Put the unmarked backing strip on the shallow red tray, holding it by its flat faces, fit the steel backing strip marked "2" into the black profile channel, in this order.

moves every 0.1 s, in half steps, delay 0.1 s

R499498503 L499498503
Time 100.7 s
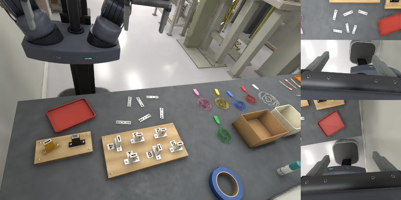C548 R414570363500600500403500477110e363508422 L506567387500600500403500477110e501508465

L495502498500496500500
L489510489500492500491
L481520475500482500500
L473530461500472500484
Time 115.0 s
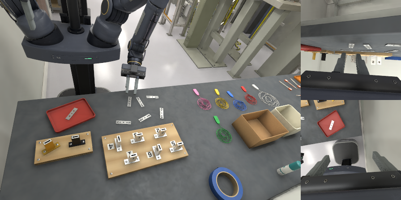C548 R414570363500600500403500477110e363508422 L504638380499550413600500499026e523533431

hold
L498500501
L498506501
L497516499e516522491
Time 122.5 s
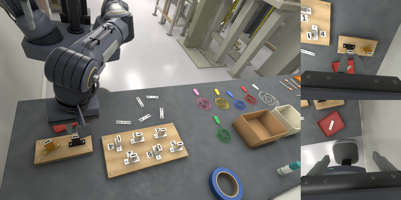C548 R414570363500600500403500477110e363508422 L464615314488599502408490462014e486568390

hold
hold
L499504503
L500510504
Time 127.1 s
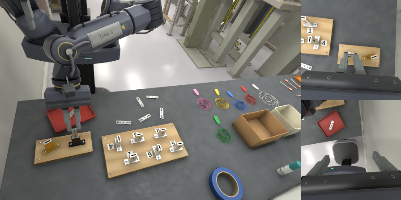C548 R414570363500600500403500477110e363508422 L462621319512589457405498468014e508557401

L495514504494500492500
L497520503
L499526503
L499530503
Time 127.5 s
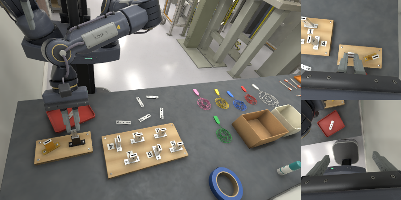C548 R414570363500600500403500477110e363508422 L461624320517587454405502468014e506556400

L501528502e503522492
L501522502
L501516502
L501510502
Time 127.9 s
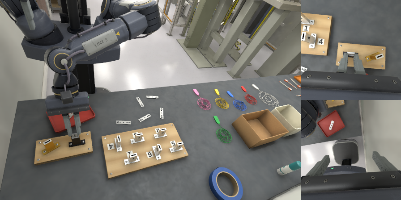C548 R414570363500600500403500477110e363508422 L461630320517587454405502468014e507560399

hold
hold
L500504500500500500518
hold
hold
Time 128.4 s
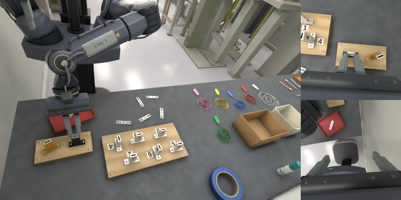C548 R414570363500600500403500477110e363508422 L461631320517587453405502468014e507560399

hold
hold
hold
L500494504
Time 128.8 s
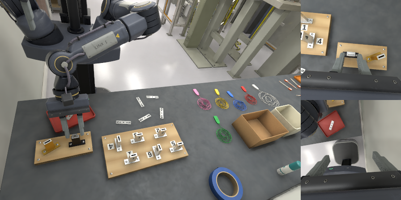C548 R414570362500600500403500477110e363508422 L461632319517587454405502468032e507561398

L499488509
L496478512
L494464518
L492450523
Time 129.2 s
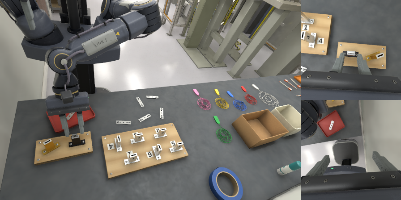C548 R414570363500600500403500477110e363508422 L461629321517587453405502468032e507559399

L492430523
L492418523e501464519
L492426518e502472516
L497446514
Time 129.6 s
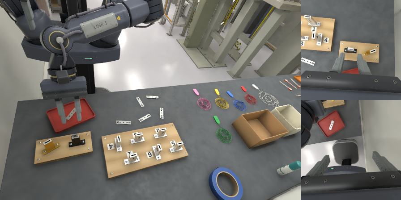C548 R414570363500600500403500477110e363508422 L459615325517587453405502468032e507551403

L499470507
hold
hold
hold
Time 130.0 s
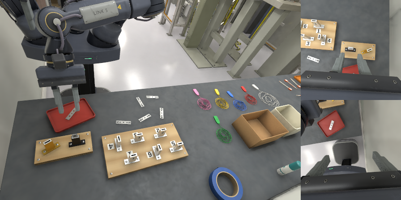C548 R414570363500600500403500477110e363508422 L459608327517587453405502468032e507548405

hold
hold
hold
hold
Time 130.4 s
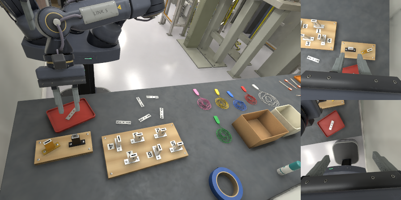C548 R414570363500600500403500477110e363508422 L459608327517587454405502468032e507548405

hold
hold
hold
hold
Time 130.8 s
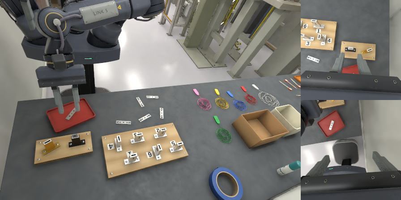C548 R414570363500600500403500477110e363508422 L459608327517587454405502468032e507548405

done
